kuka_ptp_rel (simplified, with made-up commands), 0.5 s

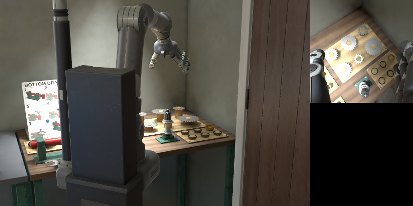R joints -6 10 0 91 -14 51 77, 719 72 334, 58 6 -81, 11 -99 0, 152, tips 0 -92 176, 30 90 178, 0 90 178, -30 90 178. Torso joints 640. Base. Camera -1137 -600 683, 89 36 -26, 37 -93 -1

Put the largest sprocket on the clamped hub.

PTP_REL {A1 -0.05, A2 0.03, A3 -0.15, A4 -0.07, A5 0.11, A6 0.05, A7 -0.17}
SET_torso({t1 -44.3})
